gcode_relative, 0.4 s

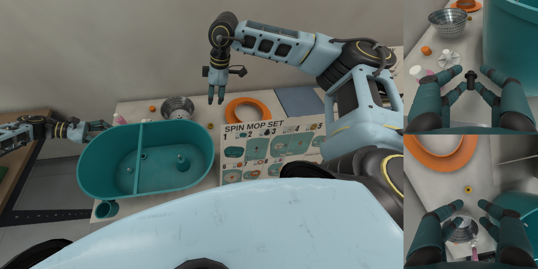R 466 -179 210, -8 4 -100, -93 36 8, 24, tips 19 -20 131, 19 20 131, -19 24 131, -19 -24 131. L 495 281 93, -7 -83 -56, -100 10 -2, 29, tips 19 23 131, 19 -22 131, -19 -13 133, -19 14 132. Base. Camera 117 -18 609, 45 -14 -88, -29 -96 0

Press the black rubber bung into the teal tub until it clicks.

T1 G91 G1 X-0.2 Y-0.3 Z0.1 A0.0 B0.0 C0.0 S23.9
T2 G91 G1 X0.5 Y-0.3 Z29.4 A15.4 B-3.7 C-30.4 S28.6
